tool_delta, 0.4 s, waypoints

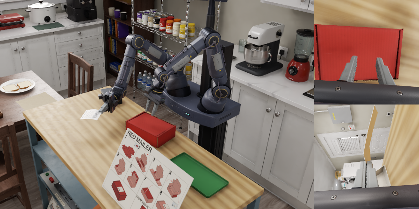R -290 927 1591, -36 9 -93, 3 100 8, 0. L -21 924 1596, -26 96 -7, -71 -15 68, 36. Base. Camera 1075, 1 48 88, 100 -2 0

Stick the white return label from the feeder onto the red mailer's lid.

R386511447501431495499 L519511497508494499500 B500500500
